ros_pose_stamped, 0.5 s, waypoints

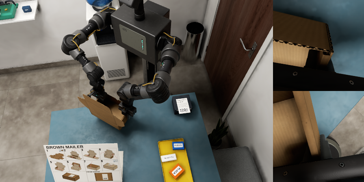R 521 -25 88, 17 1 -99, 10 -100 1, 9. L 496 204 87, 17 2 -99, -10 100 0, 9. Base. Camera 939 749 1489, -39 -37 -84, -61 79 -7
right_pose: {position: {x: 0.5208, y: -0.0250, z: 0.0883}, orientation: {x: -0.995, y: -0.048, z: -0.086, w: 0.000}}
right_gripper: {position: 0.0090}
left_pose: {position: {x: 0.4957, y: 0.2038, z: 0.0866}, orientation: {x: -0.048, y: 0.995, z: 0.004, w: 0.086}}
left_gripper: {position: 0.0091}
base: {forward: 0.0000, left: 0.0000, turn_left: 0.000}

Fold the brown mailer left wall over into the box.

right_pose: {position: {x: 0.5317, y: 0.0193, z: 0.0331}, orientation: {x: -0.995, y: -0.043, z: -0.091, w: 0.000}}
right_gripper: {position: 0.0000}
left_pose: {position: {x: 0.5102, y: 0.2488, z: 0.0310}, orientation: {x: -0.044, y: 0.995, z: 0.007, w: 0.086}}
left_gripper: {position: 0.0000}
